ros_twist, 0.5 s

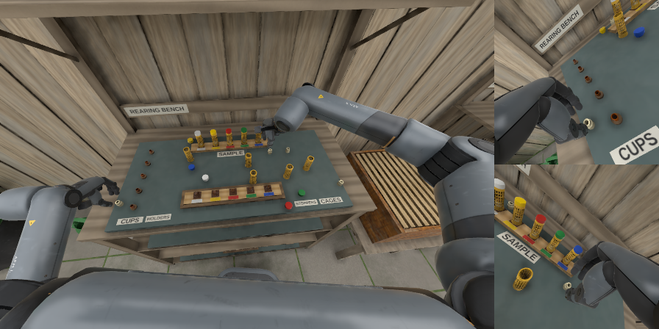R 607 -55 146, 0 0 -100, 98 20 0, 27, tips 17 25 124, 25 68 125, 6 68 125, -13 40 66. L 358 505 79, 0 0 -100, -99 -16 0, 27, tips 17 -25 124, 25 -68 125, 6 -68 125, -13 -40 66. Base. Head 3 53. Camera 124 4 621, 60 3 -80, 5 -100 0

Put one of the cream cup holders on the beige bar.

right_twist: {linear: {x: 0.087, y: -0.038, z: -0.120}, angular: {x: 0.00, y: 0.00, z: 0.06}}
right_gripper: {position: 0.027}
right_thumb: {thumb_x: 0.000, thumb_y: 0.000, thumb_z: 0.000}
right_index: {index_x: 0.000, index_y: 0.000, index_z: 0.000}
right_middle: {middle_x: 0.000, middle_y: 0.000, middle_z: 0.000}
right_ring: {ring_x: 0.000, ring_y: 0.000, ring_z: 0.000}
left_twist: {linear: {x: 0.000, y: 0.000, z: -0.002}, angular: {x: 0.00, y: 0.00, z: 0.00}}
left_gripper: {position: 0.027}
left_thumb: {thumb_x: 0.000, thumb_y: 0.000, thumb_z: 0.000}
left_index: {index_x: 0.000, index_y: 0.000, index_z: 0.000}
left_middle: {middle_x: 0.000, middle_y: 0.000, middle_z: 0.000}
left_ring: {ring_x: 0.000, ring_y: 0.000, ring_z: 0.000}
cmd_vel: {linear: {x: 0.000, y: 0.000}, angular: {z: 0.000}}
head: {pan: 0.00, tilt: 0.00}
